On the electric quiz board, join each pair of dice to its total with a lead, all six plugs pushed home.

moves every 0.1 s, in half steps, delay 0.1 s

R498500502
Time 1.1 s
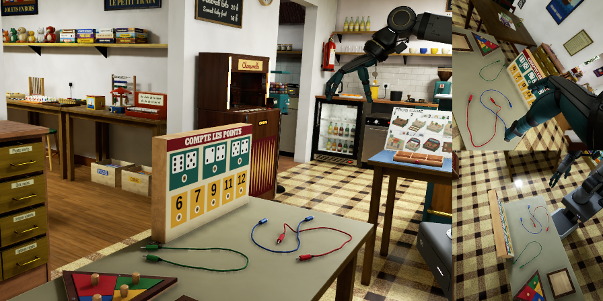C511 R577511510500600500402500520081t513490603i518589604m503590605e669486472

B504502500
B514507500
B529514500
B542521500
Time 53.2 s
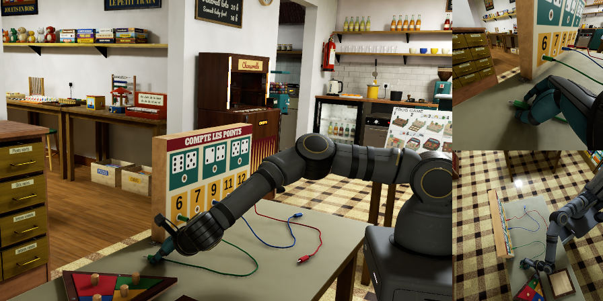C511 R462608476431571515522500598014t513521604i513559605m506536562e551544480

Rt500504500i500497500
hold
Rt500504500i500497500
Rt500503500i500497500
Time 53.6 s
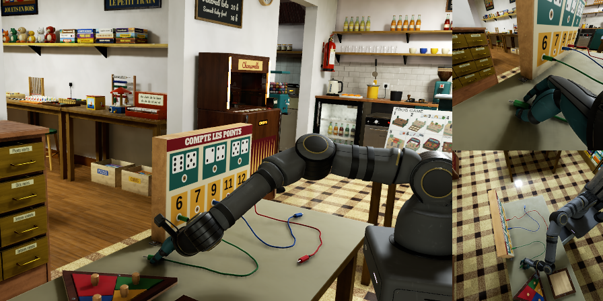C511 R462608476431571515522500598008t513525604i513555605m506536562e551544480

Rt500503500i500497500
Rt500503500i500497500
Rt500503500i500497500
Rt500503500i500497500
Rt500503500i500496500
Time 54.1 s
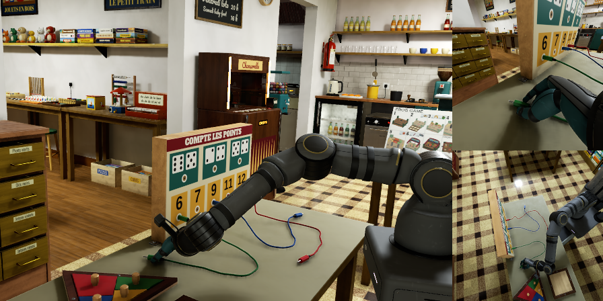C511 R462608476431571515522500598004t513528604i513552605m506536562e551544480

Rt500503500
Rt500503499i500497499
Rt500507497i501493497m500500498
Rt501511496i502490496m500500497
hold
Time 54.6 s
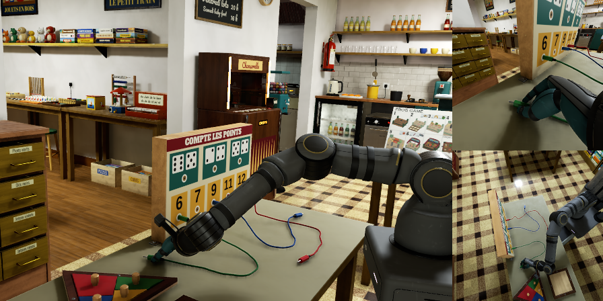C511 R462608476431571515522500598001t513530604i513550605m506536561e551544480

Ri502490497m500500497
R500502500m500500497
hold
Rt501511497m500500497
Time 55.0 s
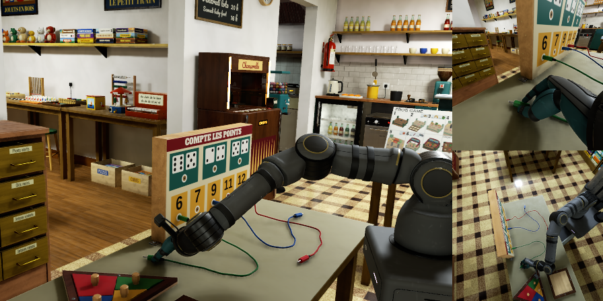C511 R462608476431571515522500598001t513530604i514550605m506537557e551544480

hold
Rt501512496i501489496m500500497
R500502502
Rt501511496
Rm500501499
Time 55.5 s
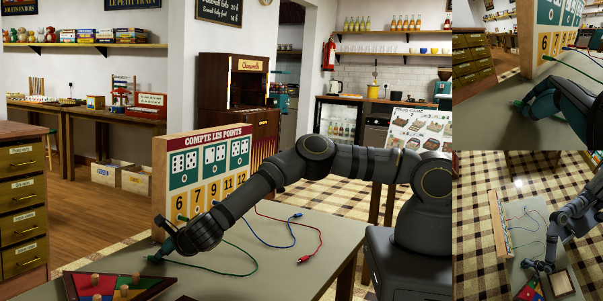C511 R462608476431570515522500598001t513530604i513550605m506537554e551544480

hold
R500500502
R500490500
R502474502
R505442505500502500500
R512410514500506498500
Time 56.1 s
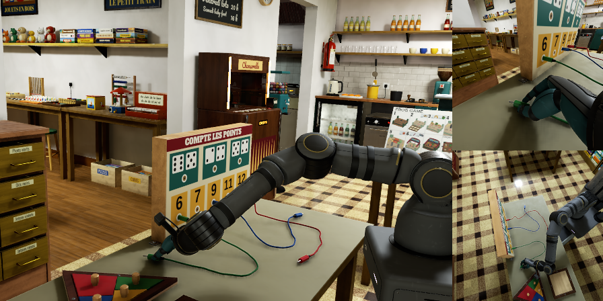C511 R462605476431571515522500598001t513530604i513550605m506538553e551542481

R525390533500510498500
R544388552499514496500e534426552
R561402572499516496500e544428566
R575420586497516496500
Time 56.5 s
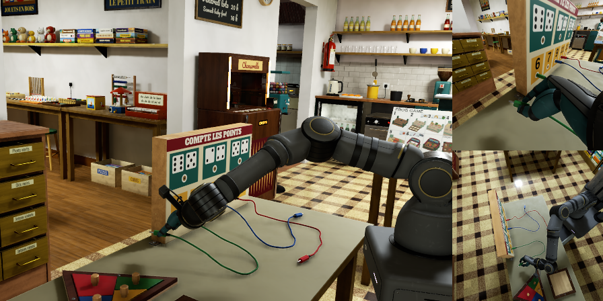C511 R467589482433572519527500596001t513530604i513550605m506538553e555531487

R583438597497516496500
R587450603499516496500
R590458606499518496500
R592462608499518496500
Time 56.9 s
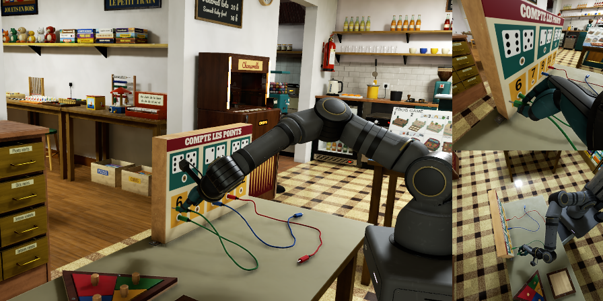C511 R479581497436573524535501594001t513530604i513550605m506538553e565521498

R592462608499518496500e583450557
R592462608497518494500e586454552
R590462608497518494500
R588462609497518494500
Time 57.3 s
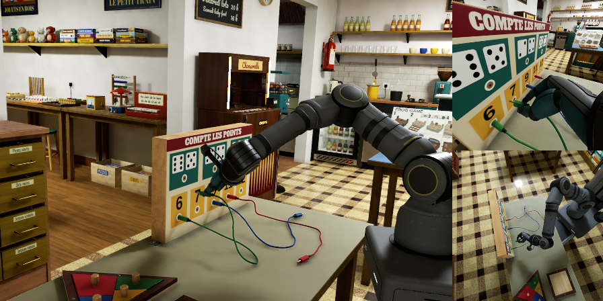C511 R493575513440574529544501590001t513530604i513550605m506538553e578514507

R585464611499516496500
R575464613499516496500
R548470608499514496500e555484520
R518476596497514496500
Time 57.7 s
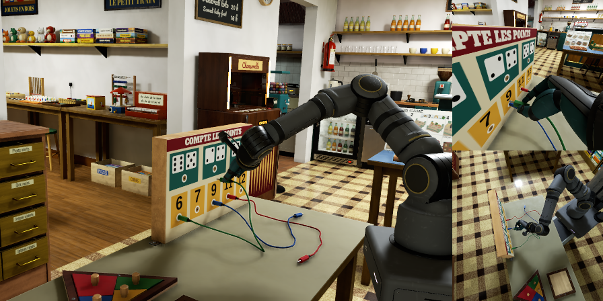C511 R505570532444576533551500586001t513530604i513550605m506538553e590508510

R496484571
R488492544
R489496522
hold
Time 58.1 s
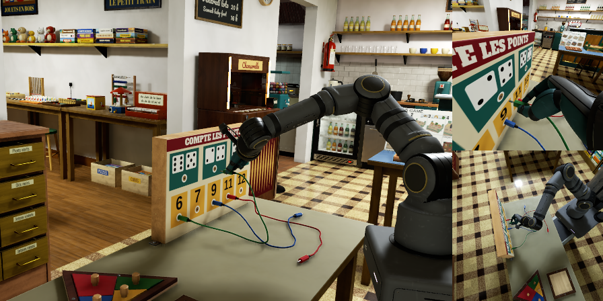C511 R504568539446577534554501584001t513530604i513550605m506538553e590509512

hold
hold
hold
R492500503505502507500
R487500506508502511500
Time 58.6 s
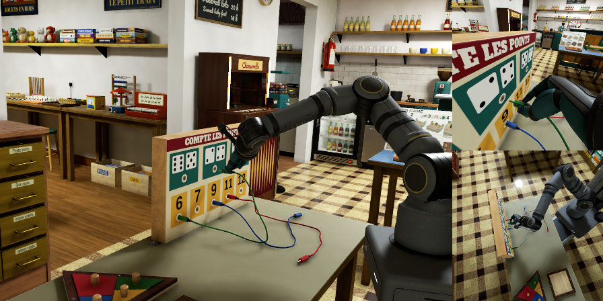C511 R504568539445576535554501584001t513530604i513550605m506538553e590510512

R483500508508502511500
R483500508
R485500508
R487500508
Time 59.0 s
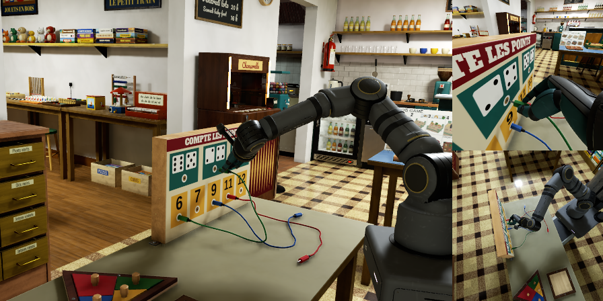C511 R501568541442572538555500583001t513530604i513550605m506538553e588511512

R489500508
R491500507
hold
hold
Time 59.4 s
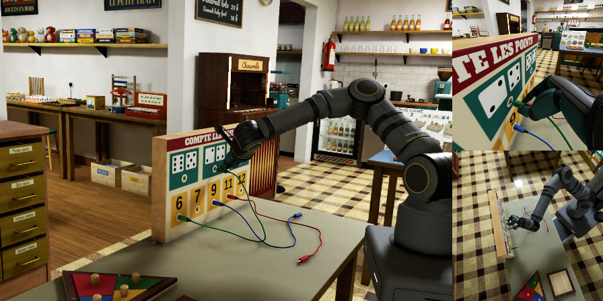C511 R500568542442572538555501583001t513531604i513550605m506538553e587511512

hold
hold
R494498503500502500500t502517493i503483493
R490498503t502518492i503482492
R487498506500506500500t503519492i504481492m500500499
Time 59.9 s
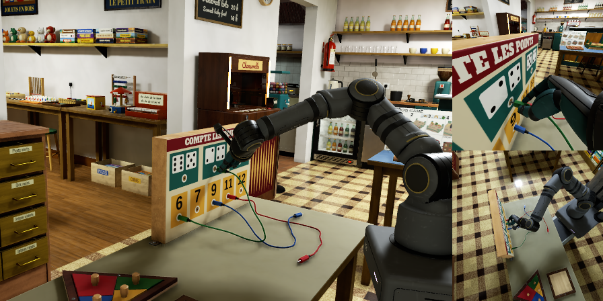C511 R500568542442572538555500583000t512531604i513550605m506538553e587512512

R483500507500506500500
R483500508500508502500
R483500508500508502500
R483502510
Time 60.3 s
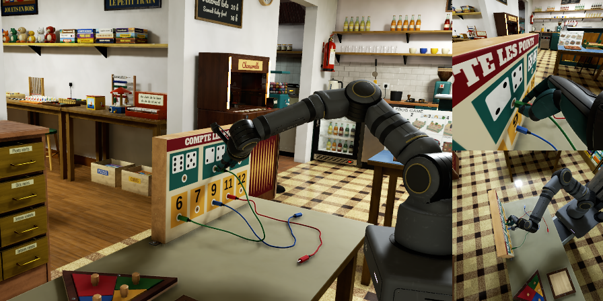C511 R498568542443572540558501581000t512532603i513550605m506538552e584513511

R485502508500506500500
hold
hold
hold
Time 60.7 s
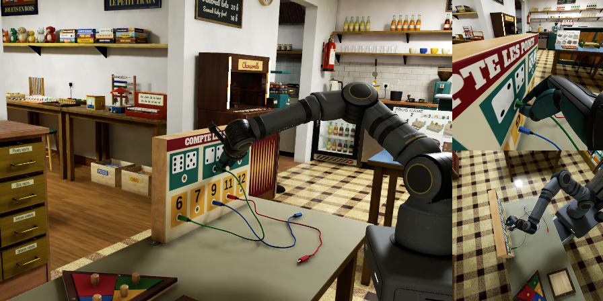C511 R497568543445572542561501580000t510532603i513550605m506538552e582514511

hold
R496502503t506513495i503485494
R500502502t502505499i501495499
R500502500t500499500i500501500
Rt500499500
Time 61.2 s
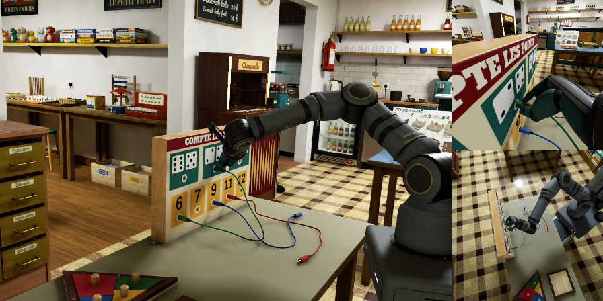C511 R497568543445572542561501580001t509531603i514551605m506538552e583514511

Rt500498500i499502500
Rt500498500i499502500
Rt500496500i499504500
Ri500504500
Rt500496500i500502500m500500501
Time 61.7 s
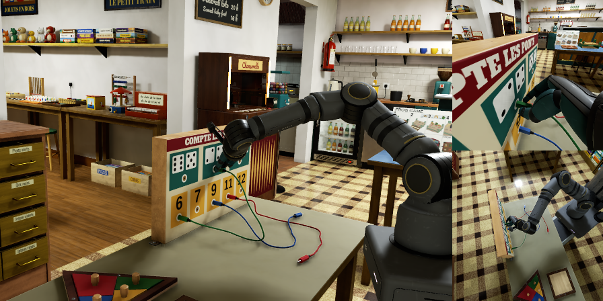C511 R496568543445572542561501580006t509528603i513555605m506538552e583514511

Rt502496501i500501500m500499505
R504496499t503495501i500502500
R508490497500498498500t503495501m500500505
R521480495497492494500m500500502
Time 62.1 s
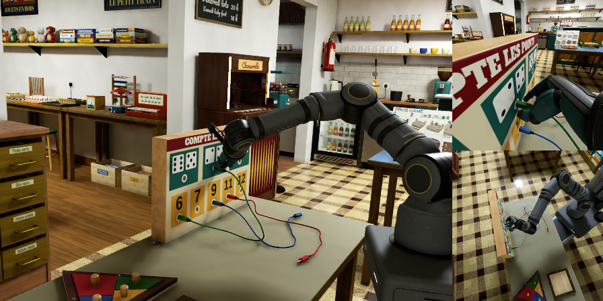C511 R497568543445572542561501580011t511523604i513557605m506536557e583513511

R535474493492484487500m500499503
R550478497487476480500m500499503e566466511
R559486504482470472500e577470513
R564498513481464468500
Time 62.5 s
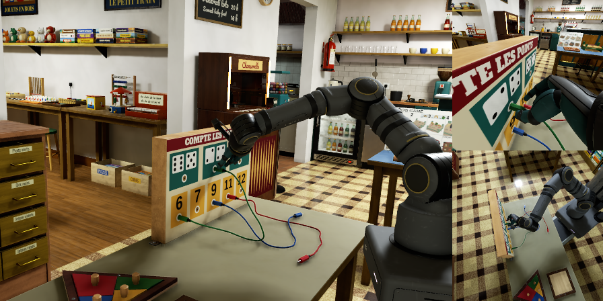C511 R502565542446577535554500584014t512520605i513558605m506536560e591509512

R565508517481462466500m499501502
R564516521483462464500
R562522521485462464500
R560524524487462464500
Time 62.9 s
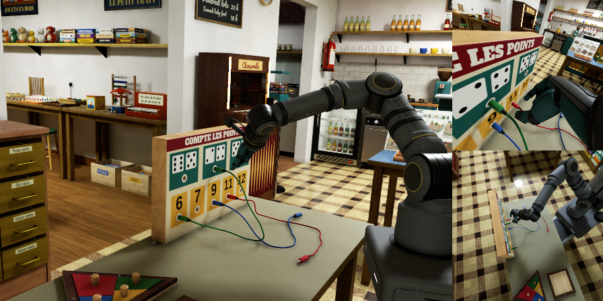C511 R512566544456588517537500593014t512520605i513558605m505536562e602506514

R560526524489462463500
R558528526491462463500
R558530524492462461500
R556530524494462460500
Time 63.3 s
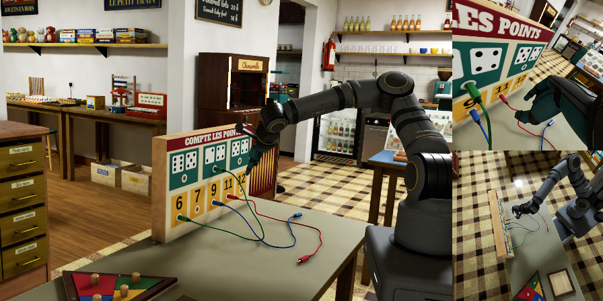C511 R521570547471596505519500598015t512520605i513559605m505536562e609506515

R556532524496462460500
R556532524499462462500e530508510
R556532524501462462500e527508508
R556530522503462461500e525506506
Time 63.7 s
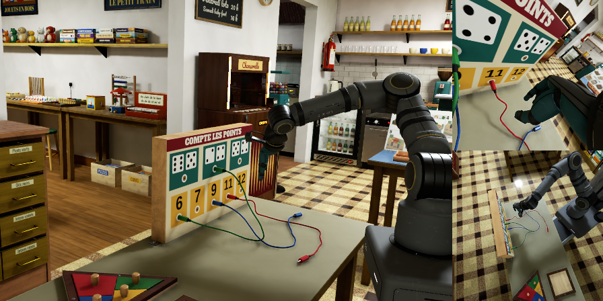C511 R530575551491600500499500600015t512520605i513559605m505536562e613507516

R556530522505462461500
R555532520506462461500
R557532520509462462500
R557534520511462462500
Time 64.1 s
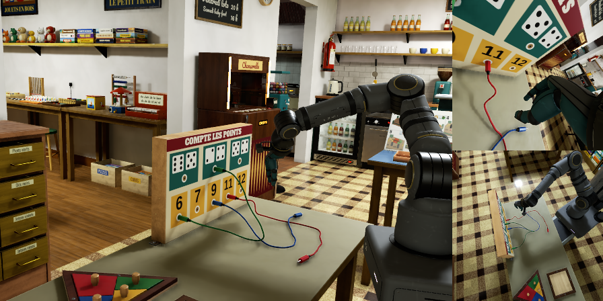C511 R540581554513599503477500597015t512520605i513559605m505536562e616507516

R557534518511462464500
R555534518513462464500
R555536518515464464500
R555538516517464465500e512498496
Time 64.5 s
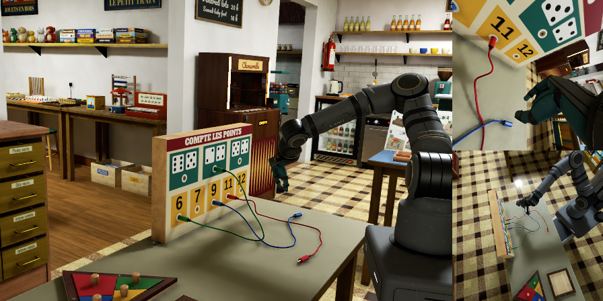C511 R548585557528595512460500592015t512520605i513559605m505536562e618506515

R553542517519464465500e512500498
R551546515520462467500e508504501
R546550512522462469500e503506504
R535550507520466471500e497510508
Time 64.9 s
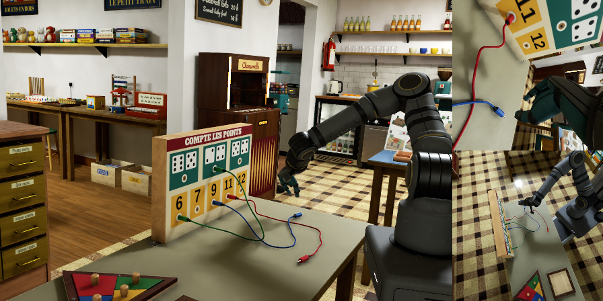C511 R557591560540587528444500583015t512520605i513559605m505536562e620506515

R523550505519470477500
R510538503514480484500
R504526501
R500514500503494495500
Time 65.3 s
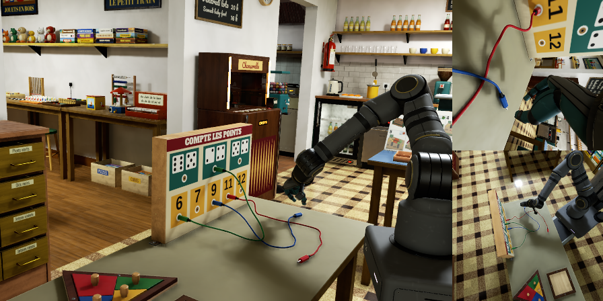C511 R561598562545578543432500573015t512520605i513559605m505536562e618508517

hold
hold
hold
hold
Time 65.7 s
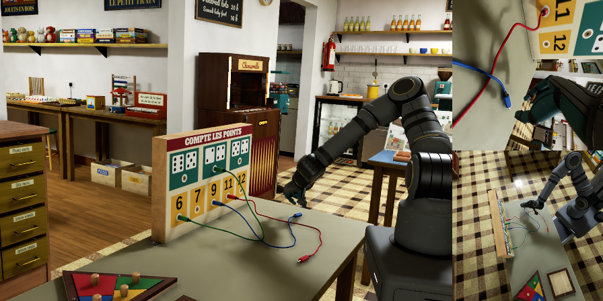C511 R561599562545578543431500572015t512520605i513559605m505536562e618509517

R500518500
R500536500498502502500
R500550500496502503500
R500550500e495536525
R500538500498500502500
